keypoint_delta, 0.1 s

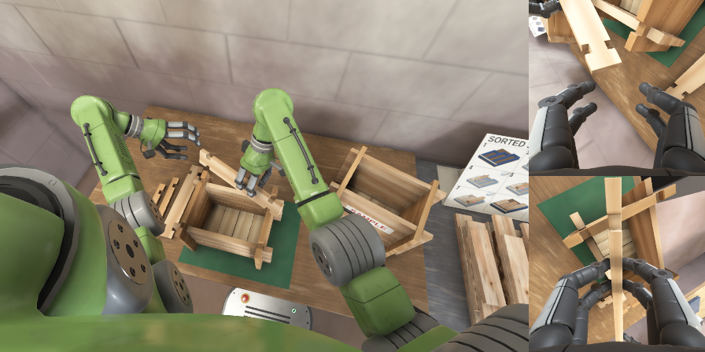R -36 610 312, -21 95 -25, -57 -33 -76, 8, tips 18 -12 146, 18 12 146, -18 12 146, -18 -12 146. L -233 611 457, 70 70 14, -68 72 -14, 61, tips 18 39 146, 18 -38 146, -18 -39 147, -18 38 147. Base. Head 13 60. Camera 848, 0 87 49, 100 0 0

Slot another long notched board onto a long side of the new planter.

R498493473521503517535514524t500532480i500456467m500457468r500543468 L496507504495505497504500496t500499500 B500500500
